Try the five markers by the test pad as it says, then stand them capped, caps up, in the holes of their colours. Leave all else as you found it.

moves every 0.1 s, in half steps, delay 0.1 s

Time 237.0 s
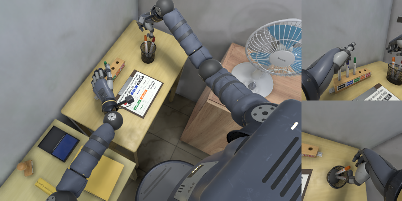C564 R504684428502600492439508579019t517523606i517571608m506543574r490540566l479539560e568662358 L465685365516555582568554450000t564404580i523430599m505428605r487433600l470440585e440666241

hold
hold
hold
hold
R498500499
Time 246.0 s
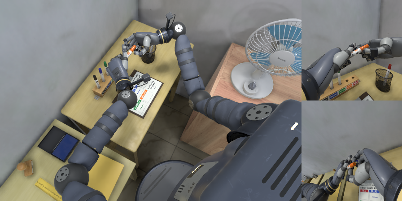C564 R487660378444519420419506558013t517527607i517567608m507544574r490541565l479539559e561685336 L480675381516559579563556446000t565407583i522456567m504453563r487455556l471455553e448658259

hold
hold
hold
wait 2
R499500498498498501500t500505500i500495500
R498498499496496501500
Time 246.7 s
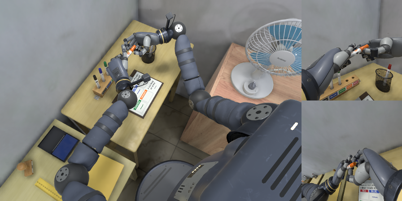C564 R487660378444519420419506558013t517527607i517566608m507544574r490541565l479539559e561685336 L480675381516559579563556446000t562405583i522456567m504453563r487455555l471455553e448658259

Ri501495500
Rt500502500i501495500
Ri501495500
Rt500502500i500495500
Rt500500499i500498499
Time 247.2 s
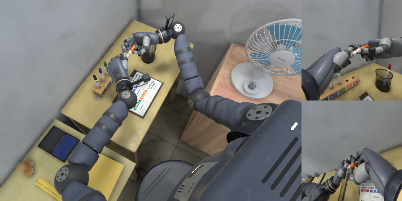C564 R487660378445517418418507557004t517532607i519559608m507544574r490541565l479539559e560684336 L480675381516559579563556446000t562405583i522456567m504453563r487455555l471455553e448658259

Rt501504497i501495497m500500498r500500499l500500499
Rt501508496i502492495m500500497r500500497l500500497
Rt501509496i502491495m500500497
R502498501t501509496i502489495m500500497r500500497 L498500499
R505496505t501510495m500500497r500500497l501501498 L495502495
R508496508i501489494m500500497l501501498 L492504492
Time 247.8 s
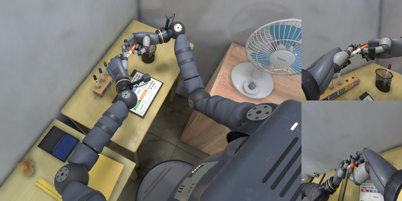C564 R487660378445517418418507557003t518533606i519558608m507544570r490541562l479540556e560684337 L480674381516559579563556446000t562405582i522456567m504453563r487455555l471455553e448658259

R509494510m500500497r500500497l501501498 L489506490
R512492513m500500497l500500498 L487508489
R512492515t501511494i503487492m500500497r500501497l500500498 L486508487
R515492517 L486508485
R508496508t501510496m500501497l500501498 L493502489e489498490
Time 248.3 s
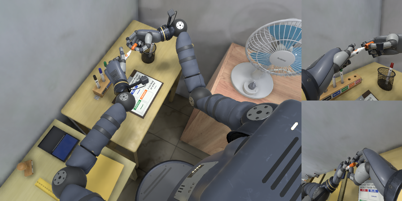C564 R489658381445517418418507557001t518534605i520557609m507544565r490541558l479541553e561683338 L478676378515559579563556446000t562405582i522456567m504453563r487456555l471455553e447659257

R505496505 L494502493
R503498503r499501499 L497502495
R502498501
hold
hold
R500500500
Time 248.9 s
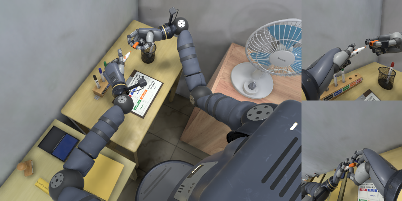C564 R491658382445517418418507557001t517535606i521557609m507545563r490542556l478542551e561682340 L477676377516559579563556446000t562405582i522456567m504453563r487456555l471455553e445659255

hold
L503504497497502505500
L505512495494504510500
L508522490490506517500
Rt503510497i500487492r500501499 L510530485486508524500
L512536482483510529500
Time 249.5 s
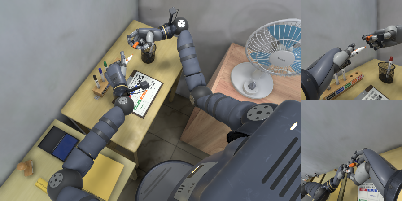C564 R491658382445517418418507557001t517535606i521557609m507545563r490542556l478542551e561682340 L478680375513565575556558441000t562405582i522456567m504453563r487456555l471455553e444658255

L512540482482510532500e492472508
L514540482480510532500
L516538483480510532500
L516540483482512532500
L514540482482512532500
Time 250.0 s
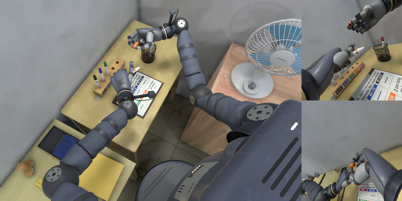C564 R491658382445517418418507557002t518534607i518557609m507545563r490543556l478542551e562682340 L481691370498578562532560426000t561405582i522456567m504453563r487456555l471455553e443652258

L514540482482510532500e505476519
L516540481482510532500
L514540484482510532500
L516540483482512532500
L514542482480510532500
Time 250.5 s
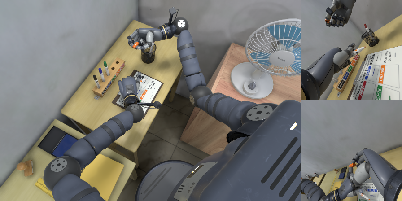C564 R491658382445517418418507557002t519534607i518557609m507545563r490543556l478542551e561682340 L484703365479584549507552415000t561405582i522456567m504453563r487456555l471455553e445647262

L516540481482510532500e522482527
L514536484484510527500e521488523
L511528489487508522500e516504512
L508520492491504515500e511516503
L503510495496502507500e506516498
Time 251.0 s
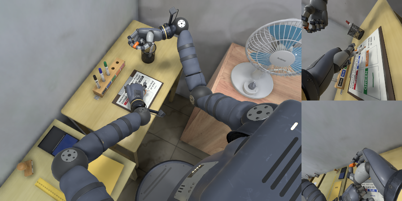C564 R491658382445517418418507557002t519534607i518557609m507545563r490543556l478542551e561682340 L487712360462583540488538408000t561405582i522456567m504453563r487456555l471455553e450645268

Le501510498
hold
hold
hold
L499502498
L499508498498500501500
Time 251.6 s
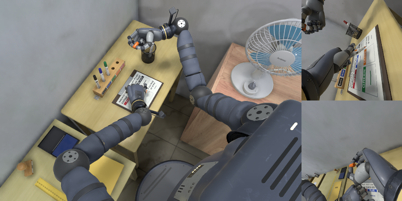C564 R491658382445517418418507557002t519534607i518557609m507545563r490543556l478542551e561682340 L487713360460583539486537408000t561405582i522456567m504453563r487456555l471455553e450647267

Rt501510496 L499514496
L499518496
L498516492499500498500
L495512489
L491506484
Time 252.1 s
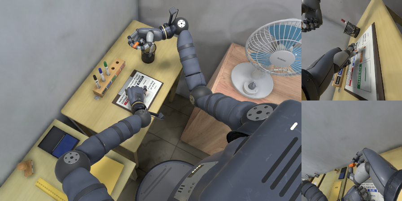C564 R491658382445517418418507557002t518534607i518557609m507545563r490543556l478542551e561682340 L487717359461584538487536408000t561405582i522456567m504453563r487456555l471455553e451649267

L490504480
L488502478498502501500
L486502477
L486500479
L489494480e488490493
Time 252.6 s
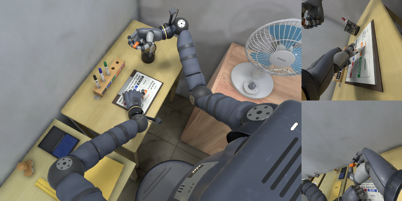C564 R491658382445517418418507557002t518534607i518557609m507545563r490543556l478542551e561682340 L484717353462584538486536408000t561404582i522456567m504453563r487456555l471455553e446650263

L493482488e486482493
L495466495501498498500e486480495
L493454504506496490500e483478492
L493450512510494485500e484486488
Rt500510496i503488491 L491450521515492477500e485498483
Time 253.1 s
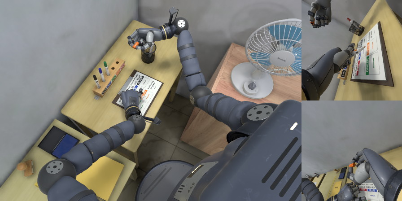C564 R491658382445517418418507557002t518534607i518557609m507545563r490543556l478542551e561682340 L482710352465585540490539408000t561404582i522456567m504453563r487456555l471455553e442645260

L488452526517490471500e487506483
L487454528518488468500e489510482
L487454528521488470500e494514485
L489454528521488470500e496516486
L487454528518488468500e497516488
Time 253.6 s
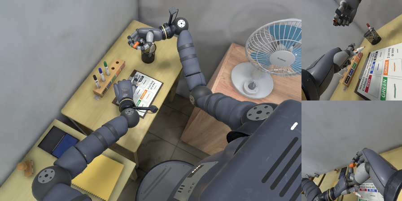C564 R491658382445517418418507557002t518534607i518557608m507545563r490543556l478542551e561682340 L480697360483584551511553416000t561404582i522456567m504453563r487456555l471455553e439647256

L487456530518488468500e500516492
L489456530521488470500
L489454530521488470500
L489456528519488470500
L491456527521490470500
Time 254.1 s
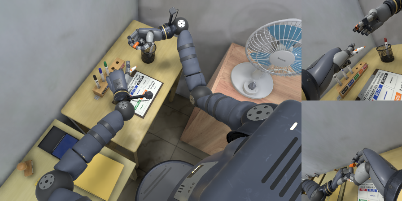C564 R491658382445517418418507557002t518534607i518557608m507545563r490543556l478542551e561682340 L477684368500576565537560429000t561404582i522456567m504453563r487456555l471455553e440652254

L491458529519490470500e511516503
L495462528516490475500e513508511
L498468525513492480500
L505482517507496488500
L505490511503498495500
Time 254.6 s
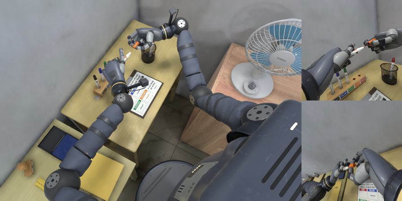C564 R491658382445517418418507557002t517534607i518557608m507545563r490543556l478542551e561682340 L476674376511565575556559442000t561404582i522456567m504453563r487456555l471455553e443655255

L503496505
hold
hold
hold
L505500505502502499500
L509500510504504499500
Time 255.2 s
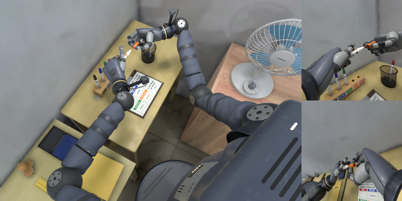C564 R491658382445517418418507557002t517534607i519557608m507545563r490543556l478542551e561682340 L477673377511564576557559442000t561404582i522456567m504453563r487456555l471455553e444656257

L512500513504504499500
L512500513504504499500
L511498511
L509496510
L509494510
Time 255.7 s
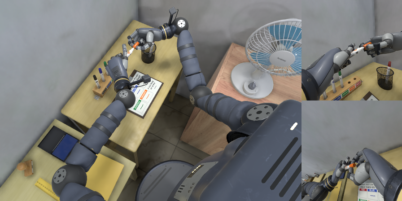C564 R491658382445517418418507557002t517534607i519557608m507545563r490543556l478542551e561682340 L480673381514562577555560442000t561404582i522456567m504453563r487456555l471455553e447657259

L506496509
L506496509
L508496508
L505496505
hold
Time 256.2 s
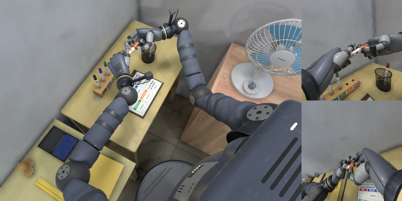C564 R491658382445517418418507557002t517534607i519557608m507545563r490543556l478542551e561682340 L482672383514562577555560442000t561404582i522456567m504453563r487456555l471455553e449657261

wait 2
Rt500505498i501493496
Rt500501500i500499500
Rt500499500i500501500
R500500500t500497500i500502499
R506498507t500495501i500503499
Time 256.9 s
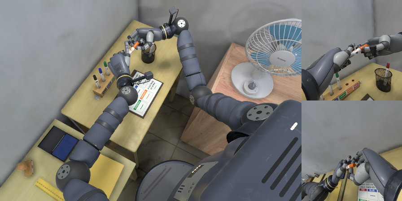C564 R491658382445517418418507557004t517533607i518558609m507545563r490543556l478542551e561682340 L482672383514562577555560442000t561405582i522456567m504453563r487456555l471455553e449657261

R514496513500502500500t500493500i499509499m500499503r500499502l500499501
R515490510506510500500t500496499i499508500m500499507r501497503l501497503
R513486501512520499500t500499499i499505500m500498507r500498506l501498505
R508482492514526498500i500501500m499500506r500499504l500499503
R503482487514526498500t500501500m499500505l500500502 L502498501
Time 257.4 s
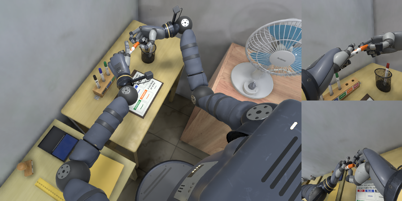C564 R493656384439521424422504563014t517526606i517567608m507543569r490540559l479539554e564683339 L482672383514562577555560442000t561405582i522456567m504453563r487456555l471455553e449657261

R496490486510518497500r500500502l500501503 L506498507
R493500488m500500502 L509496510e507490512
R488506485r500500502l500500503 L514494513
R484508479m500500502r500500502 L519492516
R484510477r500500502 L521492515
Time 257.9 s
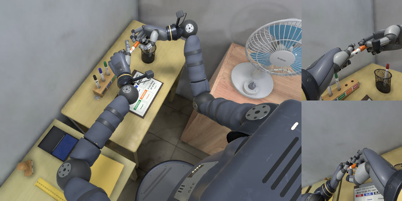C564 R493654383429527435432500574013t517527607i517567608m506543572r490540563l478540558e565687334 L483672384514561578555560443000t561405582i522457567m504452562r487456554l471455553e450656263

R487510483m500500503r500500502l501500501 L514494513t498500501
R491512488m500500503 Lt503504503
R494510493 Lt506506505
R498504501i500500501m500500503 L506498498t508507505
R503500505 L502500491t508507505
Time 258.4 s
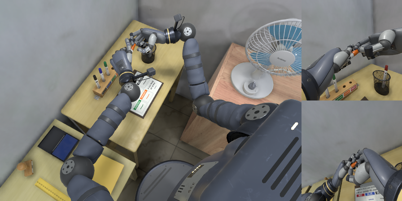C564 R491656380429527435432500574013t517527606i518566607m506543574r490540566l479539560e565689332 L484671386514561578556560443000t555403583i522457567m505452561r487456554l471455553e452656264

R507496512499498502500m500501501 L496504485
R511492518497498505500i499502501m500501499 L491506482
R504502515490498509500i499501500 L488504487
R495516512485496512500m500500499 L492502494
R490518501489496511500i500500499
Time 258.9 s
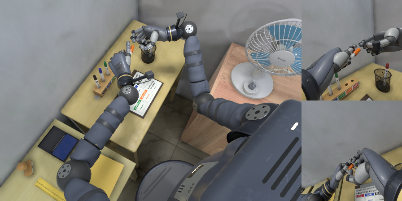C564 R493655383429522433431500573013t517527606i517567608m506544575r490540566l479539560e565688334 L482672383514562577555560442000t562408587i522457568m505452561r487456554l471455553e450657262

R488510493495500505500e501508489
R491504490e507508494
R498500494500500500500
hold
hold
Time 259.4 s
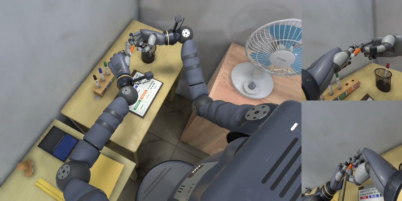C564 R491657382429515431430501572013t517527606i517567607m506544575r490540566l479539560e565689332 L482672383514562577555560442000t562409587i522457568m505452561r487456554l471455553e449657261

R503500503498498499500
R503498505497498495500
R502498506491494488500
R500500506484490479500
R497500505479488475500
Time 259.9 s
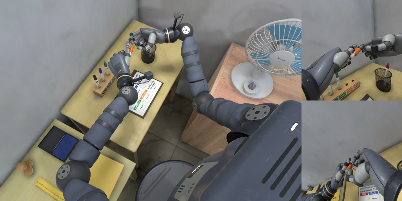C564 R491657384433515428428509569013t517527606i517567607m506544575r490540566l479539560e565688334 L482672383514562577555560442000t562409587i522457568m505452561r487456554l471455553e449657261

R495500503478488473500
R492500502478488473500
R494500502478488471500
R494500502478486471500
R494500502478486473500e495456536
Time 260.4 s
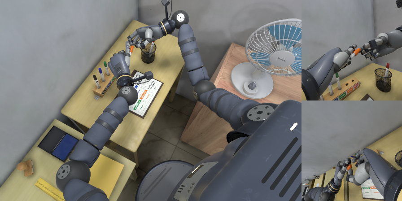C564 R490657384445515418428541555013t517527606i517567607m506544575r490540566l479539560e565679344 L482672383514562577555560442000t562409587i522457568m505452561r488456554l471455553e449657261

R492500500478488473500e502456537
R494500500481488474500e505456536
R495500495485492481500
R495502491491496488500e505486511
R495504483e511500503
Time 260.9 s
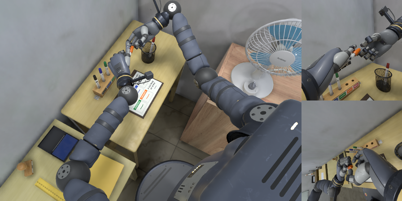C564 R489658383457510410434564539013t517527606i517567607m506544575r490540566l479539560e564668353 L482672383514562577555560442000t562409587i522457568m505452561r487456554l471455553e449657261

R497504480499498498500e514508498
R497506480e514510496
R496504485e514508498
R497502490
hold
